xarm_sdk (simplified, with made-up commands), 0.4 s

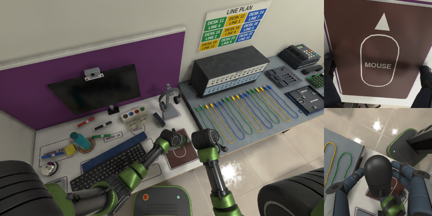R 340 -243 918, -13 -16 -98, -77 64 0, 56, tips 0 -37 145, 12 37 147, -12 36 147. L 408 -102 750, 0 1 -100, 35 -94 -1, 126, tips 0 98 131, 12 -96 133, -12 -96 133. Base. Head 0 57. Camera 102 -1 1689, 54 0 -84, 0 -100 0
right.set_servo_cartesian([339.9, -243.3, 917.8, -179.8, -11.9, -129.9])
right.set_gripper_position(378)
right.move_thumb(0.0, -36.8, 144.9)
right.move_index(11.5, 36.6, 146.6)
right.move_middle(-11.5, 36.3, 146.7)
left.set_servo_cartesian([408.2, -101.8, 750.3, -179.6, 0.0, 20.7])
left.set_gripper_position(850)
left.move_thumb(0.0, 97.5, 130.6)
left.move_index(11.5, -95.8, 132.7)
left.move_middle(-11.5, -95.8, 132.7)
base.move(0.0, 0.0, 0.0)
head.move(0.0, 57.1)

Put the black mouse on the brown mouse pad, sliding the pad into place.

right.set_servo_cartesian([339.9, -243.3, 918.1, -179.7, -11.9, -129.9])
right.set_gripper_position(278)
right.move_thumb(0.0, -19.5, 142.0)
right.move_index(11.5, 22.6, 144.6)
right.move_middle(-11.5, 21.4, 143.8)
left.set_servo_cartesian([410.1, -97.7, 775.0, -179.5, 0.0, 21.1])
left.move_thumb(0.0, 102.5, 127.2)
left.move_index(11.5, -102.2, 128.0)
left.move_middle(-11.5, -102.2, 128.0)
base.move(0.1, 0.0, 0.0)
head.move(0.1, 57.0)
